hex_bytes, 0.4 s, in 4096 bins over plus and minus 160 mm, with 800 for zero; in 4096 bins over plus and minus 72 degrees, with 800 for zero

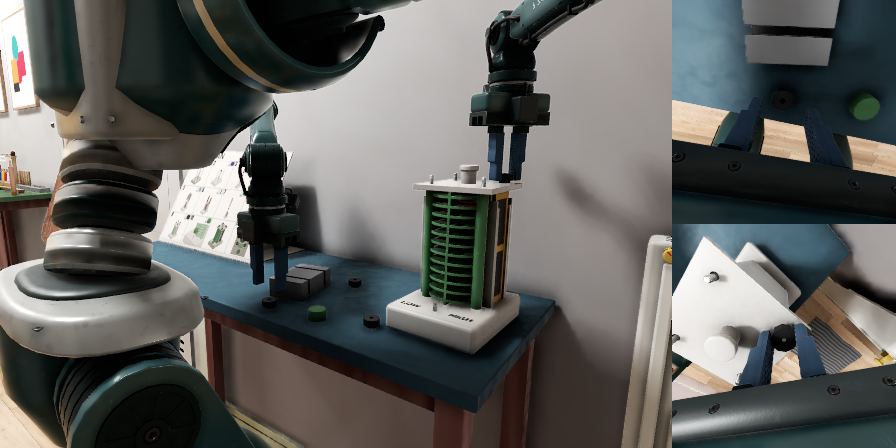R 269 42 680, 0 100 0, 97 0 25, 24. L -119 234 728, 0 100 -1, 79 0 -61, 46. Base. Camera 285, 0 18 98, 100 0 0

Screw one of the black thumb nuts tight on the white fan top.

800800800800800800ABB80080080080080080094D800800800
